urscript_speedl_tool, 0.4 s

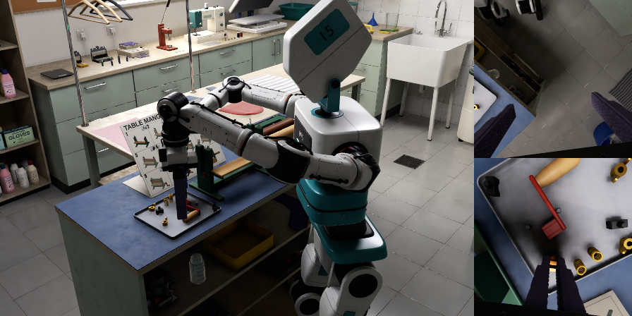R -227 896 1525, 0 100 0, -98 0 -20, 11. L -160 632 1047, 0 100 0, 13 0 -99, 128. Base. Camera 922, -1 44 90, 100 2 0

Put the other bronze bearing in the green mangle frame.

speedl(in_tool([0.000, -0.005, -0.118, 0.00, 0.00, -0.07]), a=5) # right
rq_move(255) # right
speedl(in_tool([0.000, 0.000, 0.000, 0.00, 0.00, 0.00]), a=5) # left
rq_move(0) # left
set_base([0.000, 0.000, 0.000])
